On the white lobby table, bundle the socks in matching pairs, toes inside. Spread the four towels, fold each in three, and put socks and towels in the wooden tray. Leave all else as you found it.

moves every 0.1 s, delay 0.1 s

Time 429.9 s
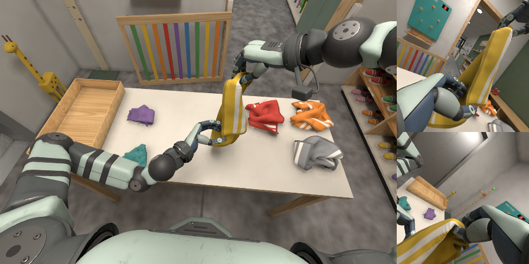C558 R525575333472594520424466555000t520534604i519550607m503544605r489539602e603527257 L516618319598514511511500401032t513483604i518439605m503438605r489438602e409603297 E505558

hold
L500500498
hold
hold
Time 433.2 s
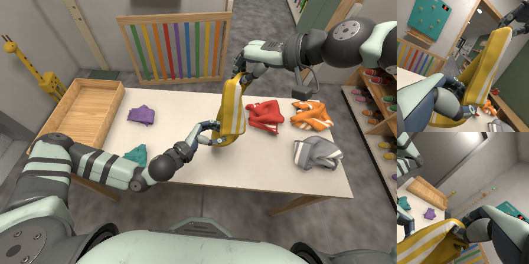C558 R525575333472594520424466555000t520534604i519550607m503544605r489539602e603527257 L516618319598514511511500401032t513483604i518439605m503438605r489438602e409603297 E505558

hold
hold
hold
L502498499
L505497500
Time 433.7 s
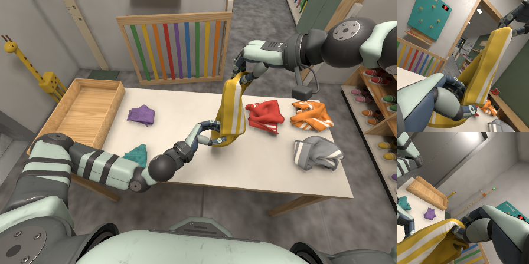C558 R525575333472594520424466555000t520534604i519550607m503544605r489539602e603527257 L516618319598514511511500401032t513483604i518439605m503438605r489438602e409603297 E505558

L507497500e505502502
Re502504502 L507497500
hold
hold
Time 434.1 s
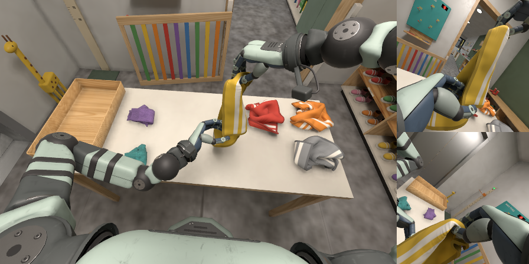C558 R525575333472594520424466555000t520534604i519550607m503544605r489539602e604527258 L519616320598514511511500401032t513483604i518439605m503438605r489438602e411603298 E505558

hold
R499499498
hold
hold
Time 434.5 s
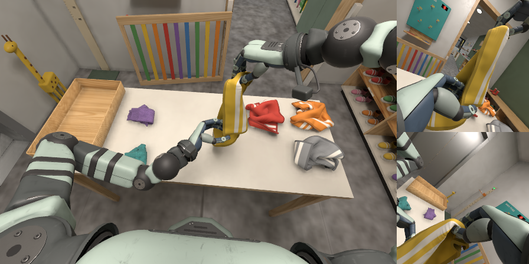C558 R525575333472594520424466555000t520534604i519550607m503544605r489539602e604527258 L519616320598514511511500401032t513483604i518439605m503438605r489438602e411603298 E505558

hold
hold
hold
hold
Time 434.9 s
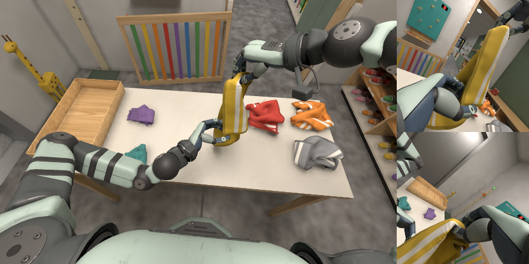C558 R525575333472594520424466555000t520534604i519550607m503544605r489539602e604527258 L519616320598514511511500401032t513483604i518439605m503438605r489438602e411603298 E505558

Lt500497500i500502500m500503500r500503500
Lt500495500i500504500m500505500r500505500
Lt500495500m500505500
Lt500496500i500504500m500505500r500505500
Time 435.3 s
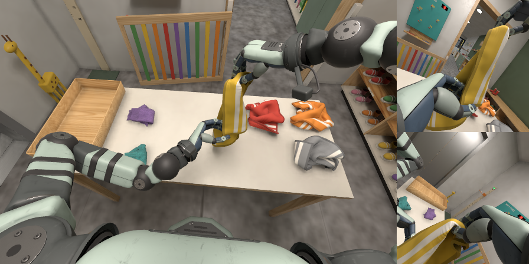C558 R525575333472594520424466555000t520534604i519550607m503544605r489539602e604527258 L519616320598514511511500401026t513480604i518441605m503442605r489442602e411603298 E505558

Lt500496500i500504500m500505500r500505500
Lt500496500m500505500r500505500
Lt500496500i500504500m500505500r500505500
Lt500496500i500504500m500505500r500505500
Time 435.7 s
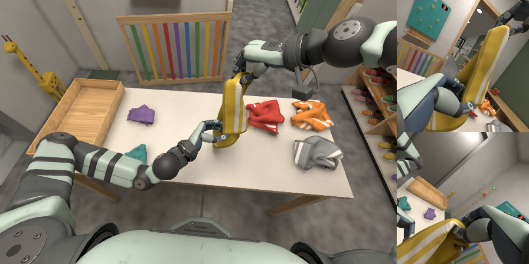C558 R525575333472594520424466555000t520534604i519550607m503544605r489539602e604527258 L519616320598514511511500401016t513475604i518445605m503448605r489448602e411603298 E505558

Lt500496500m500505500r500505500
Lt500496500i500504500m500505500r500505500
Lt500496500i500504500m500505500r500505500
Lt500496500i500504500m500505500r500505500
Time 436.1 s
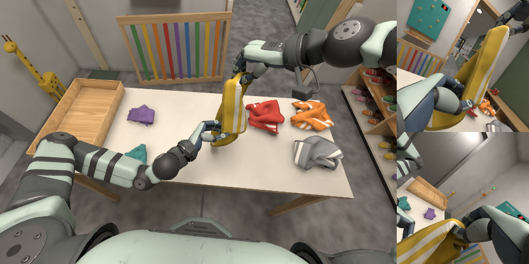C558 R525575333472594520424466555000t520534604i519550607m503544605r489539602e604527258 L519616320598514511511500401006t513471604i518450605m503454605r489453602e411603298 E505558

Lt499496500i500504500m500506500r500505500
Lt499495500i500504500m500506500r500505500
Lt500494499i500505500m500506499r500505500
Lt500493500i500506500
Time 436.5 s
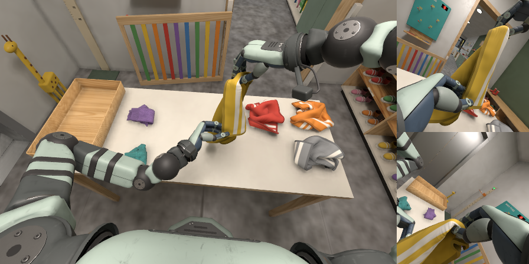C558 R525575333472594520424466555000t520534604i519550607m503544605r489539602e604527258 L519616320598514511511500401002t512469606i518453606m503458607r489459602e411603298 E505558

Lt500497499i500507499
Li500508498m501504498
Lt501484495i499508497m501506497
Lt502472490i498512495m501509496
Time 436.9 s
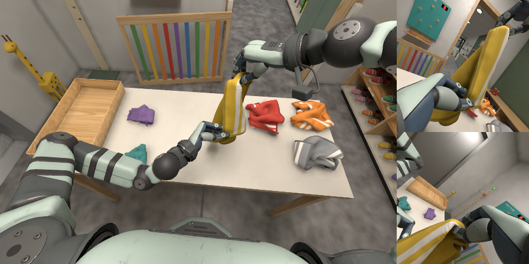C558 R525575333472594520424466555000t520534604i519550607m503544605r489539602e604527258 L519616320598514511511500401001t513472606i519457606m503459607r489462602e411603298 E505558

Lt504462483i497517492m502511494
Lt504463482i498519491m503512493
hold
hold
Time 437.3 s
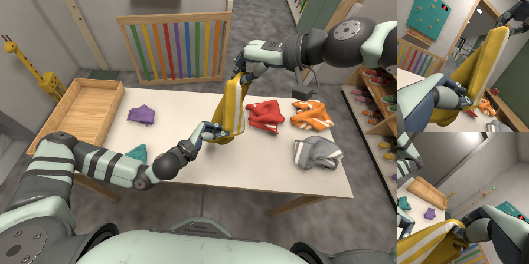C558 R525575333472594520424466555000t520534604i519550607m503544605r489539602e604527258 L519616320598514511511500401000t512468606i517455606m502459607r489462602e411603298 E505558

hold
hold
hold
hold
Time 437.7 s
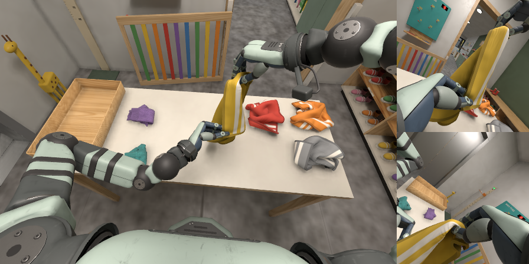C558 R525575333472594520424466555000t520534604i519550607m503544605r489539602e604527258 L519616320598514511511500401000t512468606i517455606m502459607r489462602e411603298 E505558

hold
hold
hold
hold
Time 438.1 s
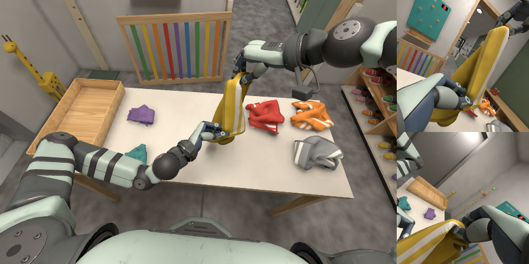C558 R525575333472594520424466555000t520534604i519550607m503544605r489539602e604527258 L519616320598514511511500401000t512468606i517455606m502459607r489462602e411603298 E505558

hold
hold
hold
hold
hold
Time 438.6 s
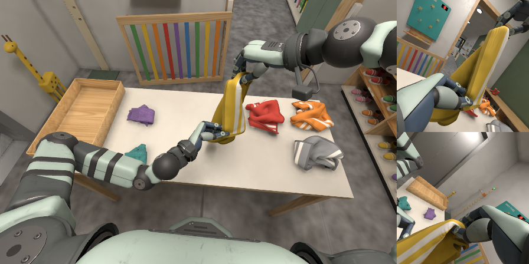C558 R525575333472594520424466555000t520534604i519550607m503544605r489539602e604527258 L519616320598514511511500401000t512468606i517455606m502459607r489462602e411603298 E505558

hold
hold
hold
L499499500500501501500
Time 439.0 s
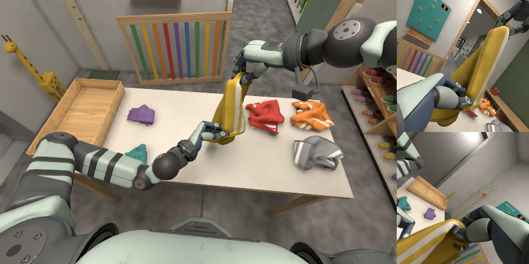C558 R525575333472594520424466555000t520534604i519550607m503544605r489539602e604527258 L519616320598514511511500401000t512468606i517455606m502459607r489462602e411603298 E505558

R500500500501501500500 L493496505501504505500
R501500501501502500500 L487493510502506510500
R501501501500503500500 L483491513503507513500
R501501501500503500500 L482491514503508513500
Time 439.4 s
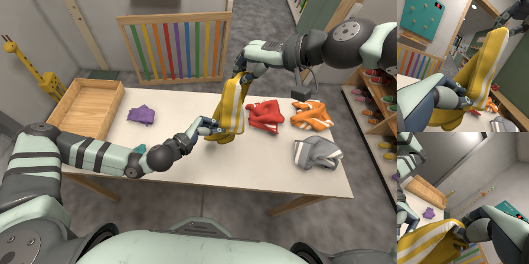C558 R525575333473594521425466556000t520534604i519550607m503544605r489539602e604527257 L516615323597523506505502400000t512468606i517455606m502459607r489462602e406594299 E505558

R501501501500503500500 L482491515502508514500
R501501502500503500500m501492496 L482492515502508514500
R502501502500503500500 L483492515502508514500
R502501501500503500500 L484492514503507514500
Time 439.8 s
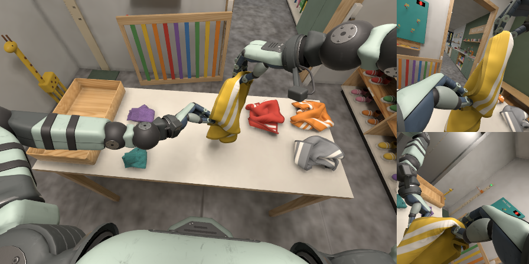C558 R526576335474594522428466560000t520534604i519550607m503544605r489539602e604527258 L507611330590544495491506401000t512468606i517455606m502459607r489462602e396571295 E505558

R502501500500504500500 L486488510506506514500
R501501500500504500500 L489483505509505515500
R501501500500504500500 L491480502510504515500
R502501500500504500500 L492480502510504515500
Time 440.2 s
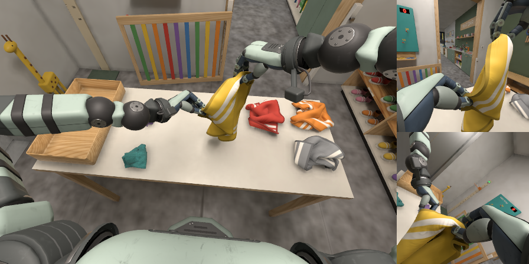C558 R527577335475594523431466563000t519534604i519550607m503544605r489539602e603527257 L502606334580560494483512402000t512468606i517455606m502459607r489462602e395563292 E505558

R502502500501505500500 L492481503511504515500
R502502500501505500500i498478490 L492481503511503515500e503480496
R501502500500504500500 L492481502511504515500
R501501500500504500500 L492481502510504515500
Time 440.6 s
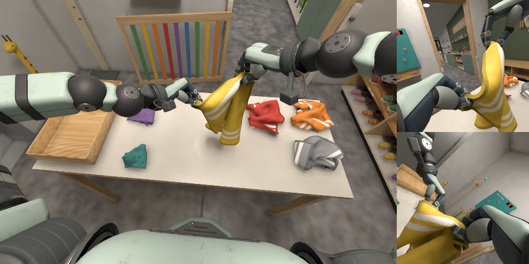C558 R528578336477594525435466568000t519534604i517550607m503544605r489539602e603526257 L498599336565576500474523406000t512468606i517455606m502459607r489462602e395553290 E505558

R501501500500505500500 L492481503510504515500
R502501500500505500500 L492481503511504515500
R502502499500504500500 L492481503511504515500
R501501499500504500500 L491481502511503514500
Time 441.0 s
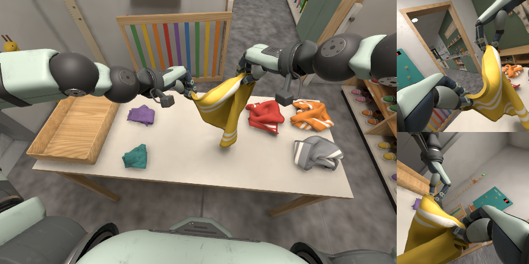C558 R528579337478594526440466572000t518534604i516550607m503544605r489539602e602525257 L494592338547588509463530412000t512468606i517455606m502459607r489462602e397544287 E505558

R501501500500504500500 L492481502511503514500
R501501500500505500500 L492482502510504515500
R502502500500505500500 L492482502510504515500
R501501500500504500500 L493483502510504514500
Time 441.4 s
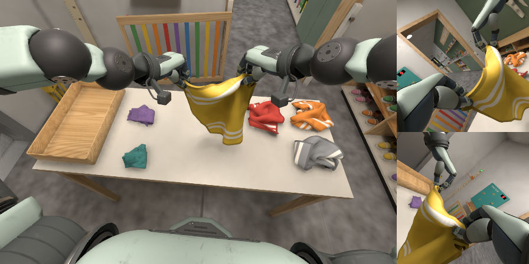C558 R529580337480594527445466576000t518534604i516550607m503544605r489539602e601524257 L490584339529593521451533419000t512468606i517455606m502459607r489462602e400536284 E505558

L495488501507502509500
R500500499501501500500
hold
hold
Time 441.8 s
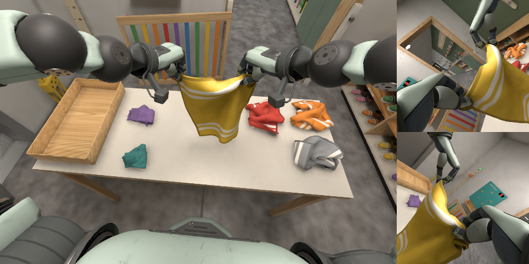C558 R529580337481594529447466577000t518534604i516550607m503544605r489539602e601524257 L488580340520594528446534423000t513468606i517455606m502459607r489462602e401532282 E505558

hold
hold
hold
hold
